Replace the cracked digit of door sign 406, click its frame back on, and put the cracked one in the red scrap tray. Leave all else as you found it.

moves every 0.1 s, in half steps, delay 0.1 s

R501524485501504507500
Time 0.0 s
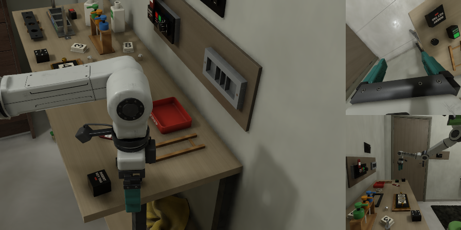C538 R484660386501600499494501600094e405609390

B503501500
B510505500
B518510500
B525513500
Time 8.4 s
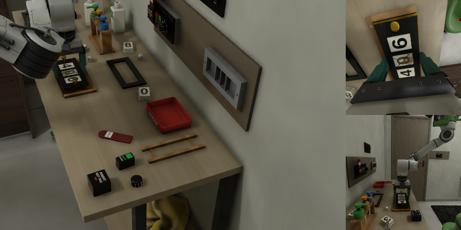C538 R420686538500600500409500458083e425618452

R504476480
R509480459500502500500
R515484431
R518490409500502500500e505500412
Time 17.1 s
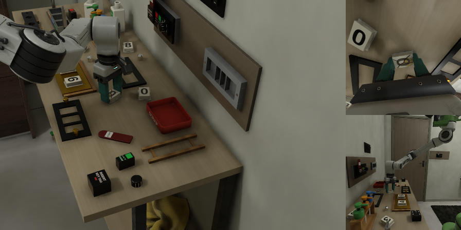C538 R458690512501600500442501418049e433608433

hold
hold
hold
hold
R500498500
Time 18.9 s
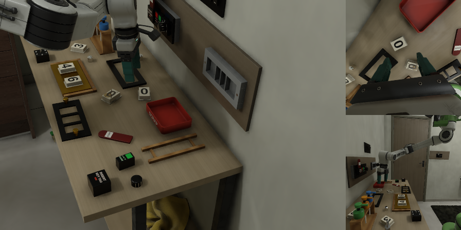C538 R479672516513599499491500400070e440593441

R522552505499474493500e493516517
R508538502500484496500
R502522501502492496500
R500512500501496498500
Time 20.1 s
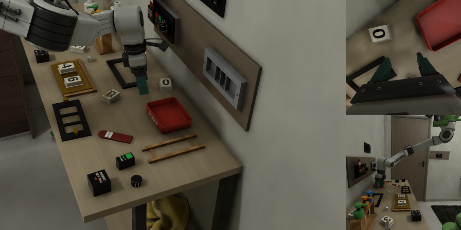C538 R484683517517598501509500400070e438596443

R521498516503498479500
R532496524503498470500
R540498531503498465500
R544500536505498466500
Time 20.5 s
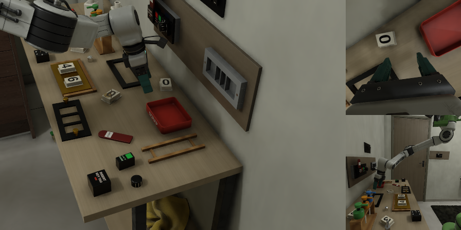C538 R488682520531595503511500401070e438597444

R538510535504498472500
R529522525503498479500
R516526516
R507522504
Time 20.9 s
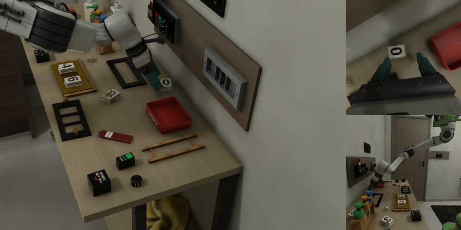C538 R496685527550587506512500401070e435602451

R500514500
R498508499
hold
hold
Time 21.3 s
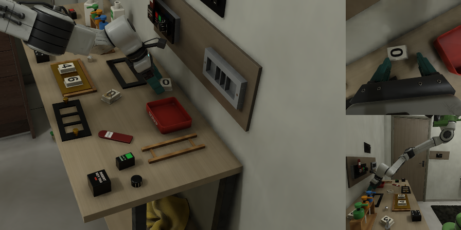C538 R496688528551586506512500401070e434604453

R500500500500500500493
hold
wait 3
R500500500500500500493
R500500500500500500493
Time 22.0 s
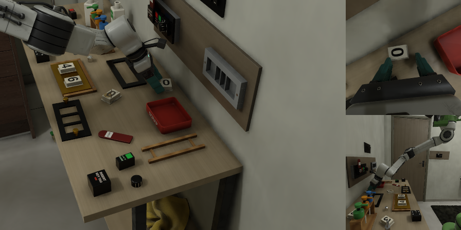C538 R496688528551586507512500401063e434604453

R500500500500500500493
R500500500500500500493
R501500498500500500493
R501500498500500500493
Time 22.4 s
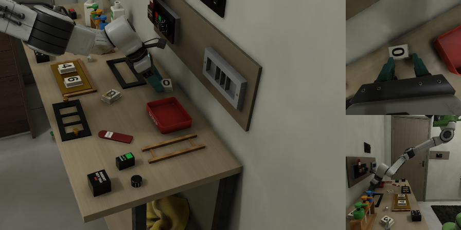C538 R497688528551586507512500401049e434604453

R498500499498500499493
R498500499498500499493
R499500502500500500493
R500498500500500500493
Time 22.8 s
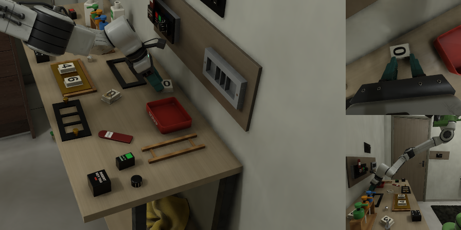C538 R496688528551586506512500401031e434604453

R500498500500500500493
R500498500500500500493
R500498500500500500493
R500498500500500500493
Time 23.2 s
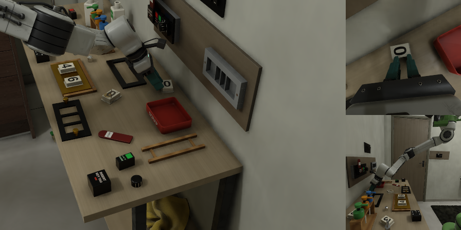C538 R496688528551586506512500401021e434604453

R500500500500500500493
R500500500
R500500500500500500497
R500498500
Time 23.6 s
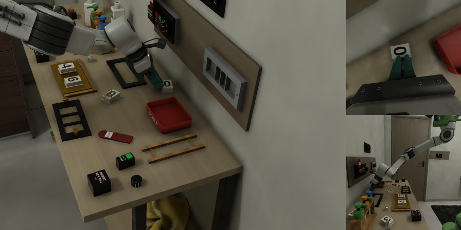C538 R497688528551586506512500401005e434604453

R500498500500500500497
R500492500500502500500
R498480499500504500500
R494458499500512500500e512476495
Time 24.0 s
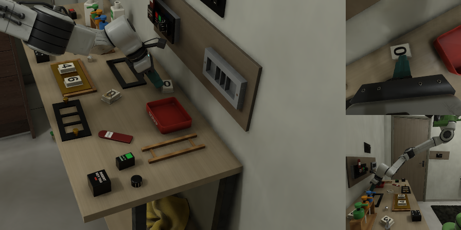C538 R497688528551586506512500401000e434604453

R485436499500524500500e514468499
R467430502500534500500e511472504
R443438505500538500500e506484510
R422456510500540500500e498498517
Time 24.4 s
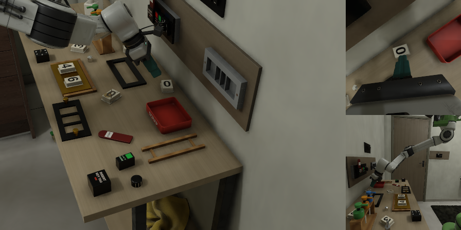C538 R493676528552586498496500400000e436598452

R407478511500540500500e489512528
R399494513500540500500e484522534
R398500515499542502500e479526543
R399502513499542502500e475530546
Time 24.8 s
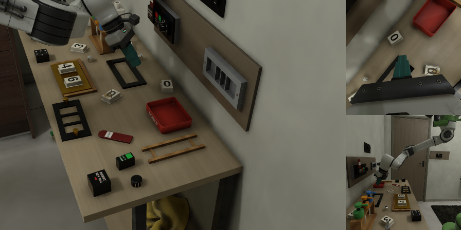C538 R472670530549586483465501406000e434601459

R399502513500540500500e473530545
R398502512500540500500e472528544
R397504514499540502500e479508550
R398506515499540502500e488484555
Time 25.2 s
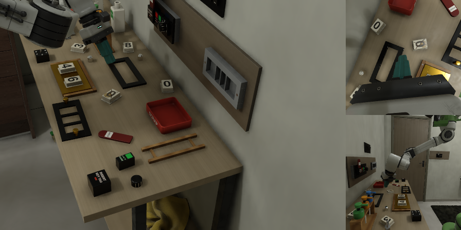C538 R451671533541586469439501421000e429606468

R401510514498540499500e491472559
R401516514500540500500e488470560
R401526514499540502500e482476558
R421536511499536502500e480480553
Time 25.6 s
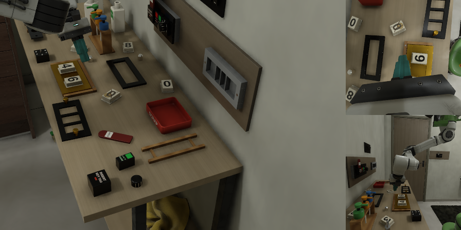C538 R432673536532586460421501439000e427602477

R446546507500530500500e479498539
R473542503502520501500e482512520
R488532500
R499520502
